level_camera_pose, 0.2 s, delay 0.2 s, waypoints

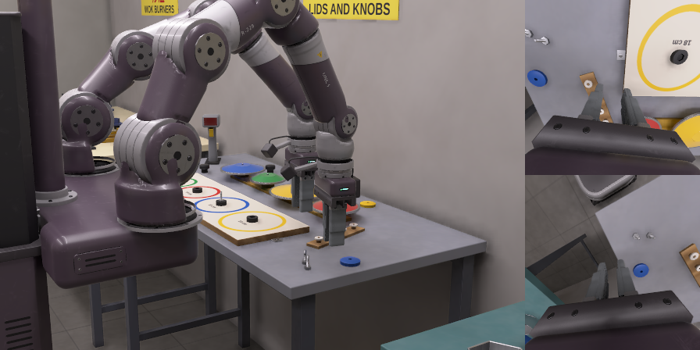R 134 427 1255, 0 100 1, -26 -1 97, 19. L 87 429 1494, 0 100 0, -34 0 94, 34. Base. Camera 512, 0 24 97, 100 1 0
R533607564500600501474499597019 L522607623500600500466500594034 B500500500

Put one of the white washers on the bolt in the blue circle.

R539607553501600500473500596019 L532613613500600500465500594034 B500499500
